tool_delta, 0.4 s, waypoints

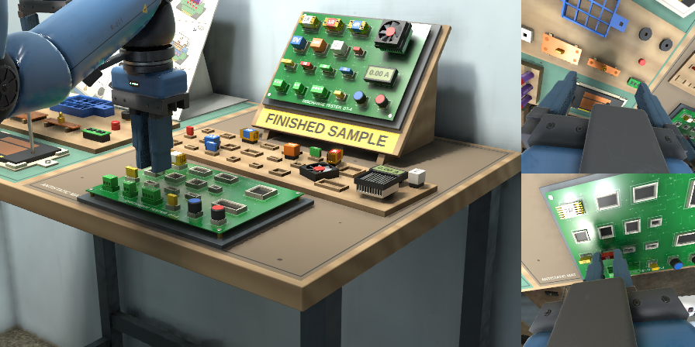R -147 341 1042, 0 100 0, 77 0 -64, 18. L -337 260 1370, 5 100 7, 90 -2 -44, 94. Base. Camera 1217, -1 33 94, 100 2 0

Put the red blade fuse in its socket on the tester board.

R489498502500500500482 L501500500 B500500500
